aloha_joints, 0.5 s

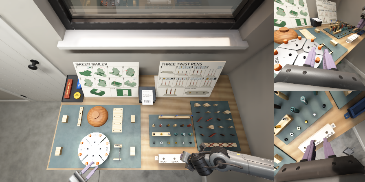R joints 26 70 -98 126 -31 -52 -35, 121 -281 981, 0 0 -100, -46 -89 0, 27. L joints -20 56 -90 86 64 31 -143, 80 245 979, 70 -63 -33, -67 -74 -2, 27. Torso joints 786. Base. Head 0 69. Camera 216 0 1813, 36 0 -93, 0 -100 0
[-0.346, 0.972, -1.575, 1.496, 1.123, 0.536, -2.499, 0.28, 0.458, 1.213, -1.713, 2.203, -0.535, -0.899, -0.609, 0.29, 0.786, 0.000, 0.000, 0.000, 0.001, 1.200]

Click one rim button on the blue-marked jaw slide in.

[-0.192, 1.298, -1.585, 2.058, 0.615, -0.289, -2.546, 0.00, 0.458, 1.214, -1.713, 2.204, -0.536, -0.900, -0.609, 0.29, 0.786, 0.000, 0.000, 0.000, 0.001, 1.200]
